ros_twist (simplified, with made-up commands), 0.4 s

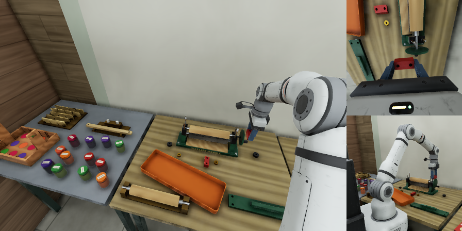R 637 93 186, 0 0 -100, 98 21 0, 51. Camera 0 188 728, 70 34 -63, 44 -90 0

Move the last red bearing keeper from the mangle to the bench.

twist: {linear: {x: -0.059, y: -0.094, z: -0.210}, angular: {x: 0.00, y: 0.00, z: 0.00}}
gripper: {position: 0.041}
